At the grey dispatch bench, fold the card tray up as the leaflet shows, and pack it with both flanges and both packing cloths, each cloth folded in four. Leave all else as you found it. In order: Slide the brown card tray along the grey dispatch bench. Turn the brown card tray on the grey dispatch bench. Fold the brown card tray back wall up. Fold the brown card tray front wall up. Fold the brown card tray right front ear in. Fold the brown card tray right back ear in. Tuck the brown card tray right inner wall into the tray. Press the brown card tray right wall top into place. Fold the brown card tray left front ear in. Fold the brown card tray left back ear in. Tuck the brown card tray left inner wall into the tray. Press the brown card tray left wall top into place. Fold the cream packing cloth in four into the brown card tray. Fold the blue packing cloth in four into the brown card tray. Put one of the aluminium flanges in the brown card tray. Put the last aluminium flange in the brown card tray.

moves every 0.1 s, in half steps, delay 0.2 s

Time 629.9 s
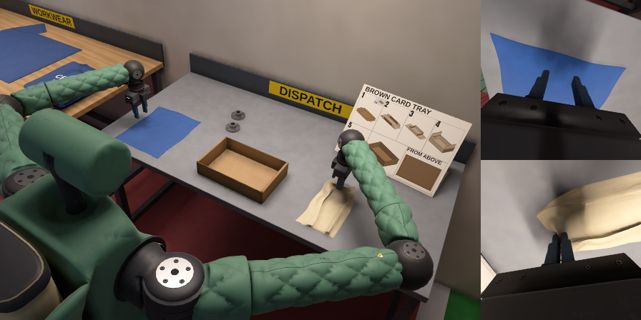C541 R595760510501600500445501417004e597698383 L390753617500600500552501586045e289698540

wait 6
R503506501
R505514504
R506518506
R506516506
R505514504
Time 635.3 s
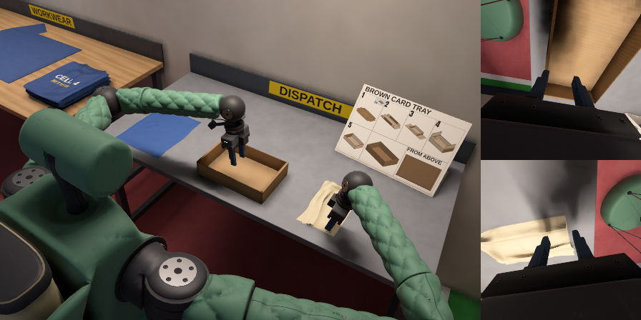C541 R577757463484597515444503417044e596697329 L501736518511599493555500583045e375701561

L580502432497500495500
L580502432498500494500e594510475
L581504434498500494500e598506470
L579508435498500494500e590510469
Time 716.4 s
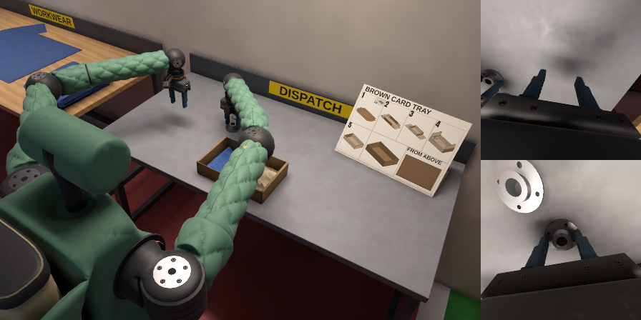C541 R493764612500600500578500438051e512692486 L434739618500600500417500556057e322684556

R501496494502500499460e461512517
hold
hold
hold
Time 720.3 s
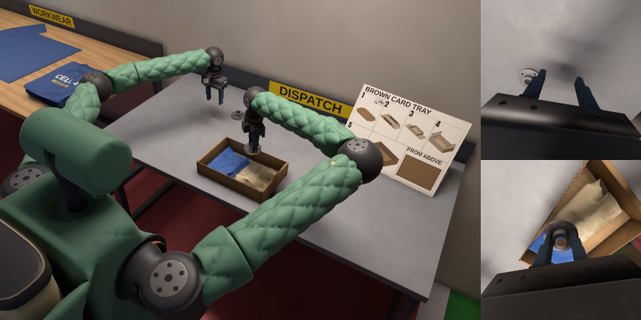C541 R515741543500600501527501404032e575662432 L475745633500600500417500556057e368687562

R510518462499510498500 L555518507
R507526474500506500500 L557522505
R504534481499504503500 L554522502
R502540484500504500500 L550520500
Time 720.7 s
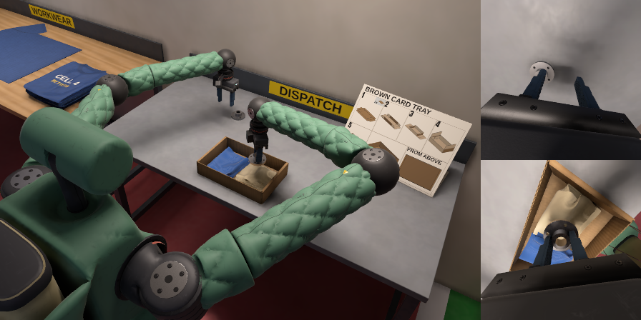C541 R518743531501600500514500401032e580662423 L487748635500600500417500556057e383689561

R501534490e499524510 L540514499
R501526494e498520511 L528508498
Re498520511 L511502498
R499502498 L502498496
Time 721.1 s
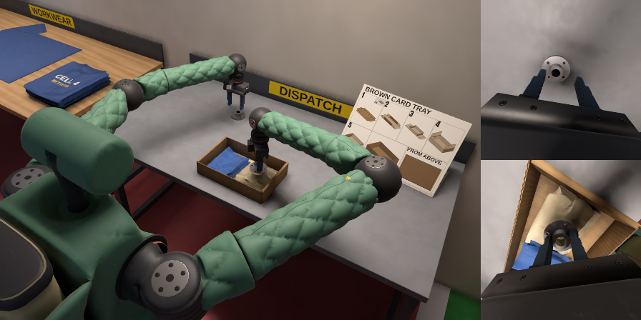C541 R519752528500600500512500401032e582666422 L498754636500600500417500556057e396692558

hold
hold
R499496498
hold
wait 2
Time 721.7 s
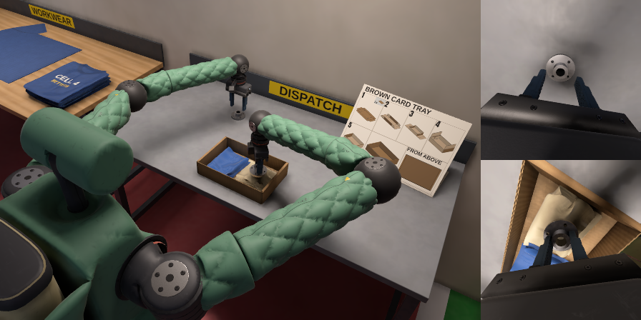C541 R519754528500600500512500401032e582667422 L500754636500600500417500556057e398692558

R499496498
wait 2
R499500498 L499500498
R499504498 L499506498
R499508498 L499510496
R500508500 L499512496500500500497
R500510500 L498514497
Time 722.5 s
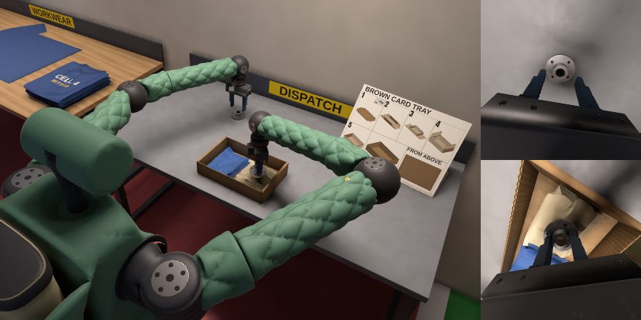C541 R519755528500600500512500401032e582667423 L500756636500600500417500556057e398693558

R499510498e496516512 L499514498
R499512498e496516512 L499512498
R499510498e496516512 L499512496500500500497
R497510499e496516512 L499514496
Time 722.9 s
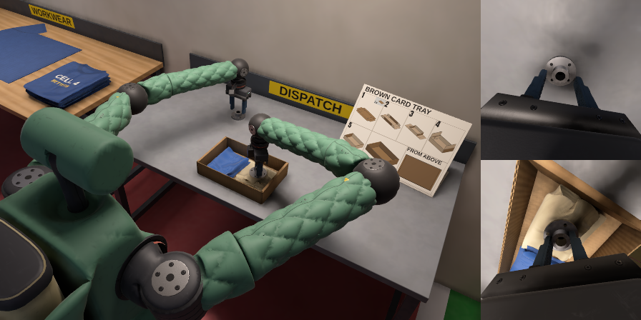C541 R519758529500600500512500401032e582669423 L500759636500600500417500556054e398695558

R497510499e496516512 L501514497
R499510498e496518512 L499510498
R499506498e494514513 L498504497
L498500497
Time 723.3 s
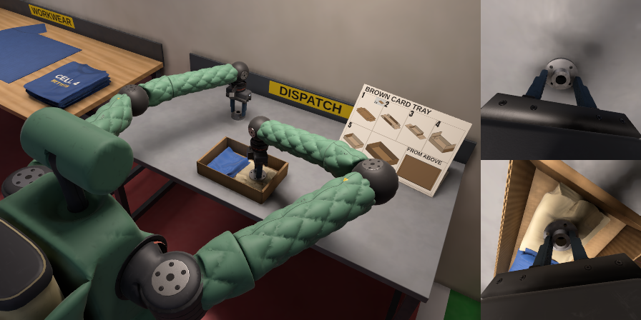C541 R519761529500600500512500401032e581670424 L500763636500600500417500556051e399696557

hold
hold
hold
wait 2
R501498497 L499496496501500502489
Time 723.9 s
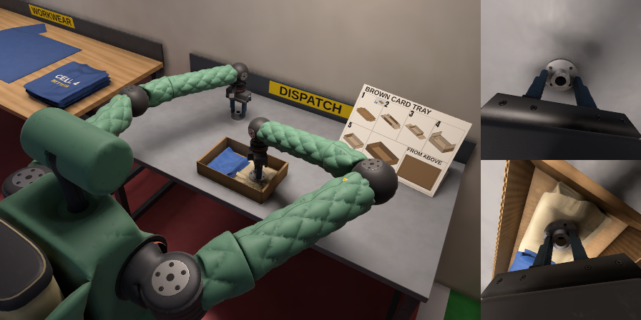C541 R519762529500600500512500401032e581670424 L500764636500600500417500556051e399697557

L499496496501500502460e537504487
R499500498 L499496496500500500460
L499496498500500500460
hold
L498496497500500500460
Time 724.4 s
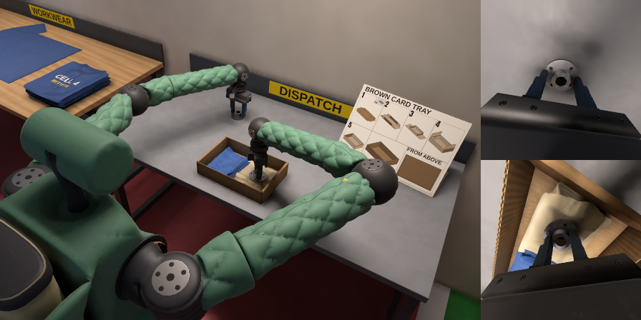C541 R519762529500600500512500401032e581670424 L500764636499600500417499556051e400696557

L498496497502500499490
L498496497502500499490
L499496498500500500490
R499500498500500500520
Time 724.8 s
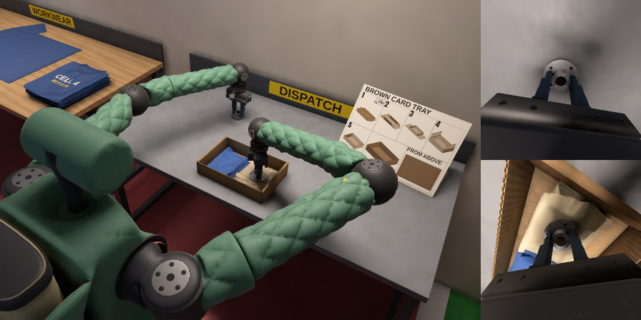C541 R519762529500600500512500401032e581670424 L500764636499600500417499556032e399696557

hold
hold
hold
hold
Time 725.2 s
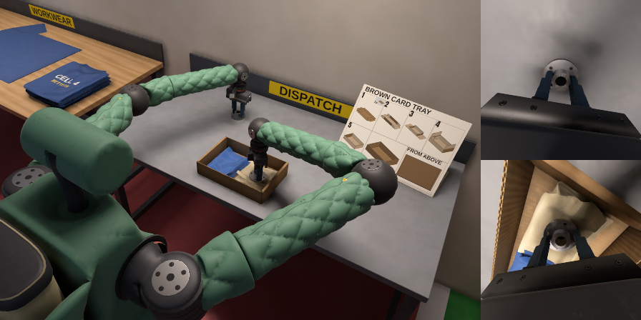C541 R519762529500600500512500401052e581671425 L500764636499600500417499556032e400696557

R501496497
hold
hold
hold
R499486498 L499486496
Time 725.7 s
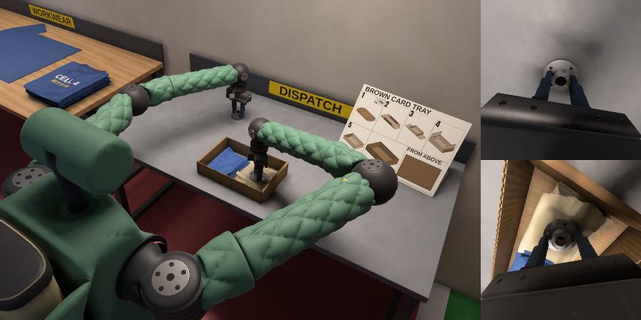C541 R519762529500600500512500401052e581670424 L500764636499600500417499556032e400696557

R499472498500500500503 L498476494
R499458498 L497464492
R498448497500502500511 L497456488
R503436493500504500500e498480497 L497450481
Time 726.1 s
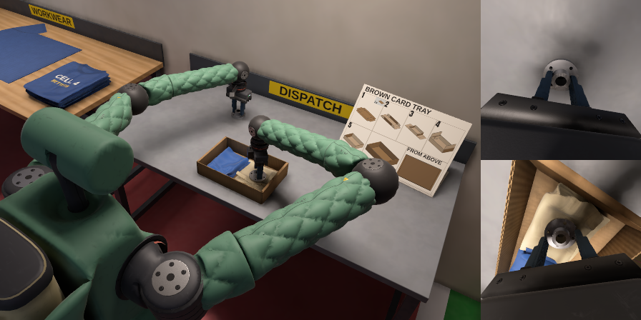C541 R519759529500600500512500401053e581669424 L500761636499600500417499556032e399695557

R507430488500506500510e501474490 L495446467
R511430481500512500500e503476483 L492440445
R515432476500516500508e508478476 L489436426e465478509
R518444469500516500500e509484474 L486448415e463484503
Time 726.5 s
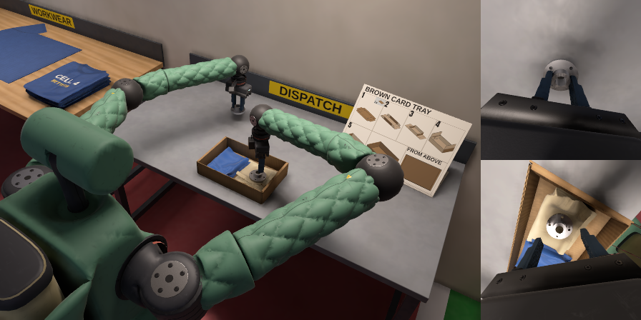C541 R520746527500600500508500400073e582663421 L499751631499600501417499556032e394691559

R523454466500516500507e512488471 L487460412e467490505
R527466458500516500500e514496464 L488478414e472500505
R531470453500516500507e517498457 L489488416e478506503
R536472447500518500500e519498449 L490492413e479508504
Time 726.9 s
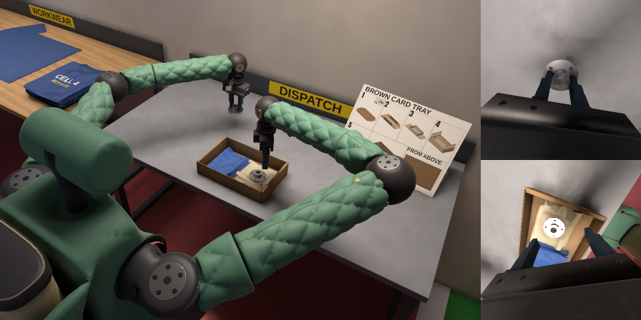C541 R524735521500600500496500400088e584657413 L496741613500600501417499556032e381685561

R539474440500518500506e520500443 L490492410e482506502
R539474436500518500500e519502442 L489492409e483506504
R538478434498520501504e519504439 L489492409e487506502
R539480436500520500500e518504437 L489494409e491506497
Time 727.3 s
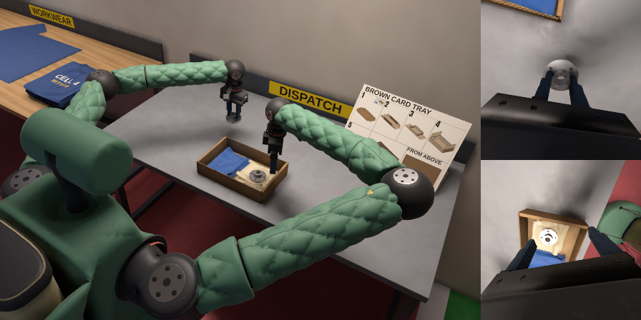C541 R532730509500600501483501401101e589655399 L494740595499600501417499556032e372684562

R537480437500520500500 L488496410e488508501
R533480437500520500500 L489498409e493506500
R529480439500520500504 L489498408
R528484438497520499500 L486502404
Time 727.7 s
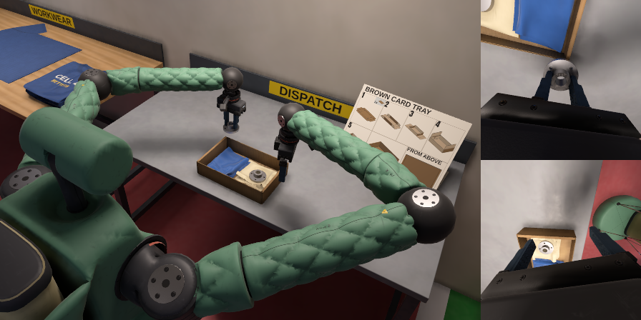C541 R540725496500600501468501405105e593654383 L492740576499600501417499556032e366684562

R525480440497520499500e509506446 L484504400
R523484441500520500500e504502449 L484516407
R521486445500520500500 L488520424
R516490456500516500500 L492528452
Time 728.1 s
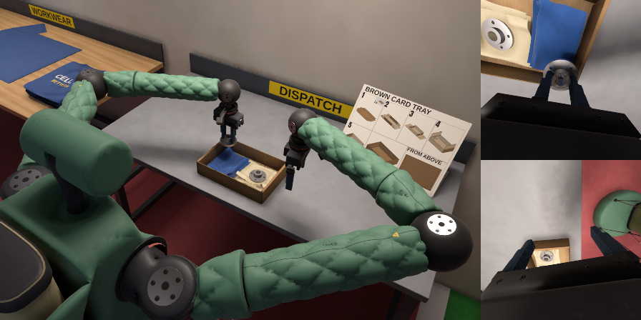C541 R547722483500600501454501411109e595656368 L489741555499600501417499556032e363684562

R510492469499510498500 L496536476
R503494486497506499500 L496544491
L497546495e510522501
R497496499500500500500 L496540498
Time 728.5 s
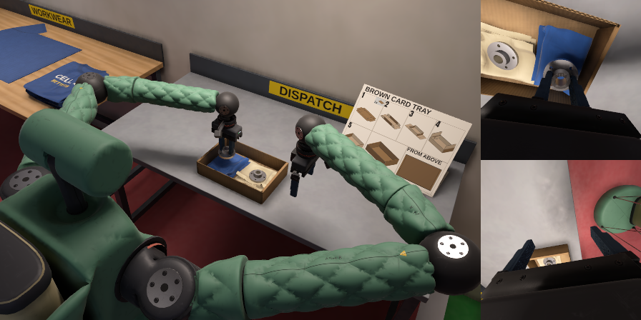C541 R550721474501600501445501416109e596657357 L488748546499600500417499556032e363687562

L498530497
L498526497
L499522498
L497516499
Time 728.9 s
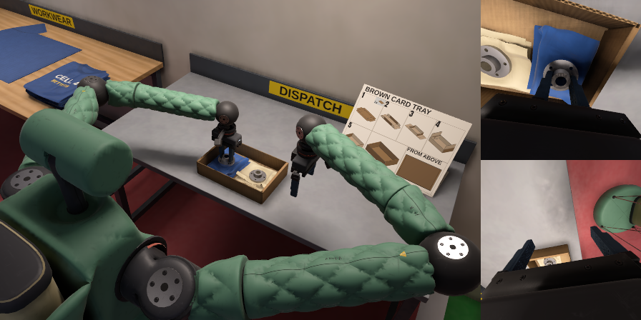C541 R550721474500600500445500417109e596657356 L488757545499600500417499556032e363691562

L497514499
L497508499
L497502499
L497498499
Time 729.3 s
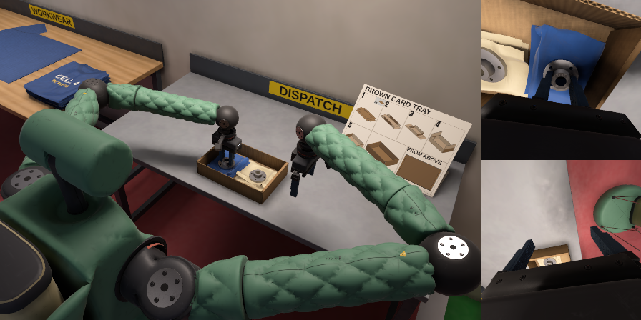C541 R550721474500600500445500417109e596657356 L488761546499600500417499556032e363693562

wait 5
R494498499 L494498502
hold
R496496501
hold
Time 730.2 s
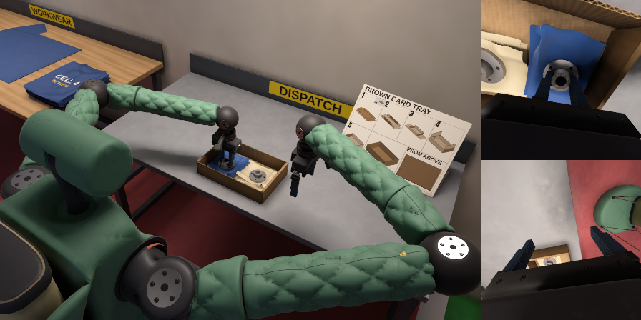C541 R550721474500600500445500417109e596657356 L488762546499600500417499556032e363694562

hold
hold
hold
L497498499500500500520
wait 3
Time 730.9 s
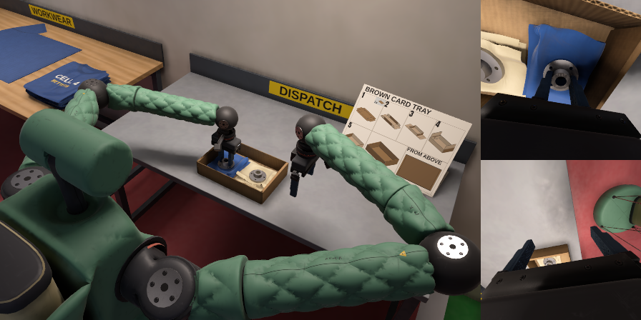C541 R550721474500600500445500417109e596657356 L487762546499600500417499556032e363694562

hold
hold
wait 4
L497480499
L497460499
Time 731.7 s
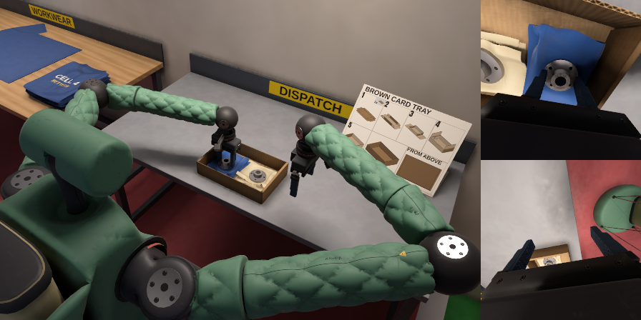C541 R550721474500600500445500417109e596657356 L487762546499600500417499556052e363694562

L497440499e506474501
L499428498499500498505e507470500
L497418499e504466499
L496420501500500500517
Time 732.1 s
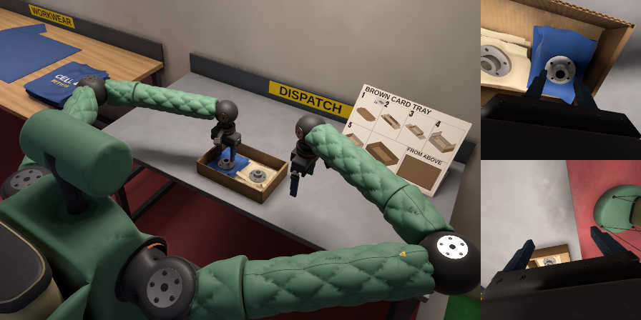C541 R550721474500600500445500417109e596657356 L487753546499600500417499556052e363691562

L488424501
L478430500500500500537
L460436501
L442440503500500500522
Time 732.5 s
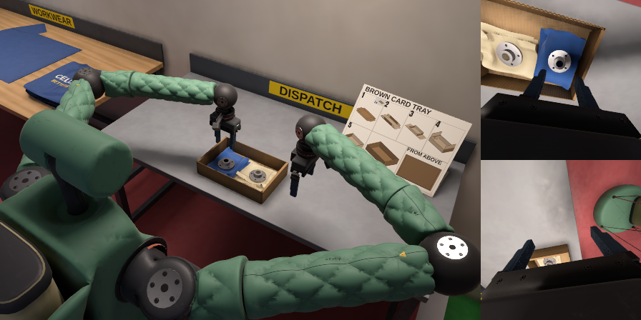C541 R550721474500600500445500417109e596657356 L486737546500600500417500556067e361683562

L435452503
L430462503500498500506e445486493
L430472504
L428474505500500500504
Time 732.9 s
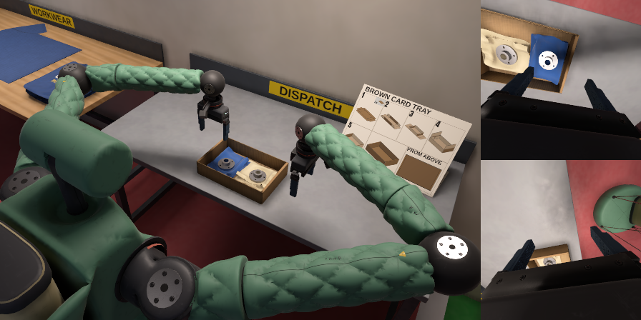C541 R550720474500600500445500417109e596657356 L474726547500600500417500556106e351678561

L428482505
L430486504
L442492503
L456496503
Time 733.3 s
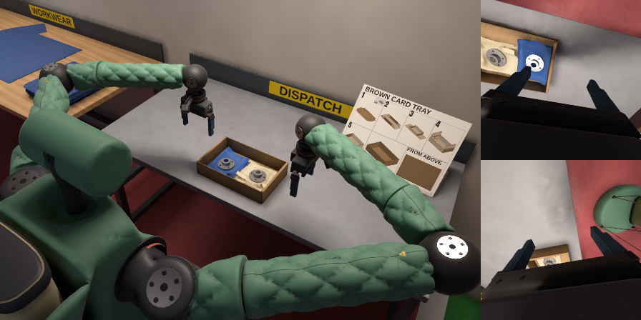C541 R550721474500600500445500417109e596657356 L460721548500600500417500556110e336677559

L477498501
hold
hold
L499496498
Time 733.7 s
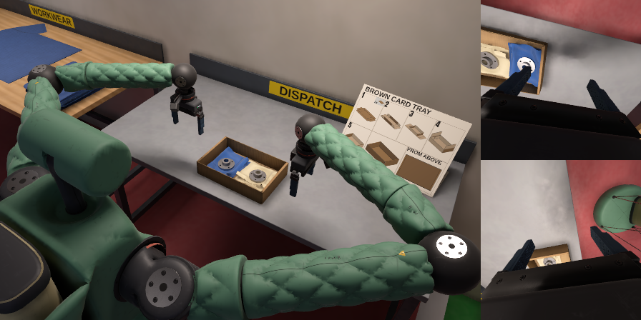C541 R550720474500600500445500417109e596657356 L452721548500600500417500556110e327678557

hold
hold
hold
hold
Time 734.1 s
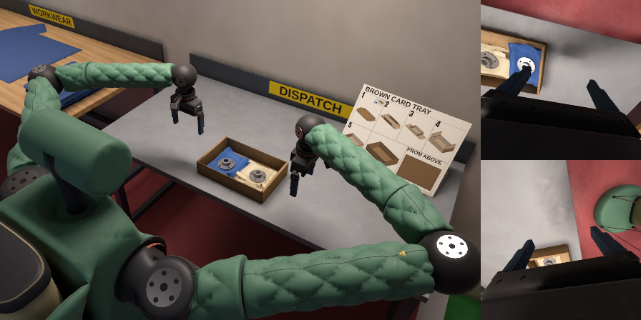C541 R550721474500600500445500417109e596657356 L452721548500600500417500556110e327677557

hold
hold
hold
hold
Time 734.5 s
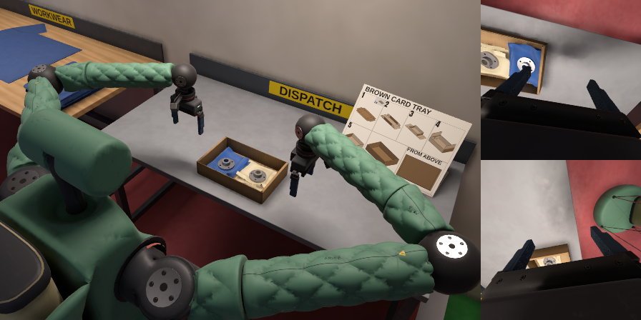C541 R550721474500600500445500417109e596657356 L452721548500600500417500556110e327677557

hold
hold
hold
hold
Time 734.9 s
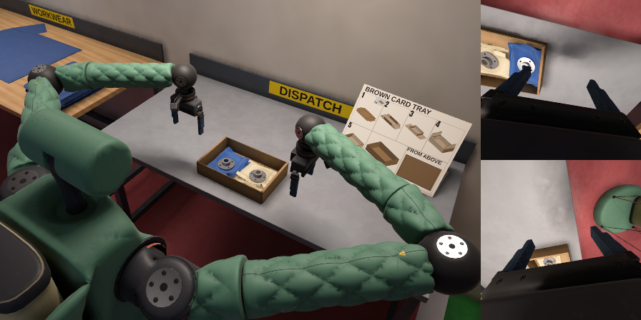C541 R550721474500600500445500417109e596657356 L452721548500600500417500556110e327677557

done
